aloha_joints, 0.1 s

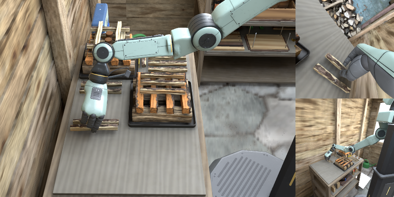R joints -41 44 42 37 -71 -97, 527 552 51, 21 15 -97, -58 82 0, 3, tips 19 39 148, 21 71 150, 8 53 79, -14 49 71. Torso joints 712. Base. Camera -137 1154 1015, 42 -59 -69, -81 -59 1
[-0.724, 0.767, 0.732, 0.652, -1.240, -1.690, 0.03, 0.019, 0.039, 0.148, 0.021, 0.071, 0.150, 0.008, 0.053, 0.079, -0.014, 0.049, 0.071, 0.712, 0.000, 0.000, 0.000]

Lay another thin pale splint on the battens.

[-0.722, 0.736, 0.924, 0.626, -1.372, -1.591, 0.00, 0.021, 0.050, 0.146, 0.023, 0.061, 0.146, 0.008, 0.052, 0.078, -0.014, 0.050, 0.069, 0.712, 0.000, 0.000, 0.000]
